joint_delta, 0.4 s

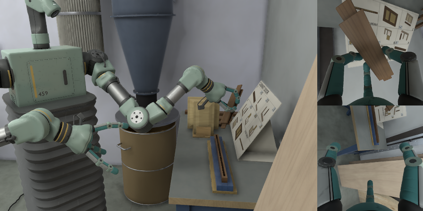R joints 62 35 -68 113 -117 51 -142, 492 47 220, 21 83 -51, 89 6 45, 142, tips 0 -82 147, 71 41 147, -71 41 147. L joints 54 1 49 101 -20 -93 -45, 505 631 242, 28 74 -62, -95 13 -28, 43, tips 0 40 147, 15 -19 142, -15 -20 143. Torso joints 364. Base. Camera 1173 -295 600, -75 58 -31, 62 79 -2

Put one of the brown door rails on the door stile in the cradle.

L351529442596581619413485t500490498i499505499m502506498 B500500500
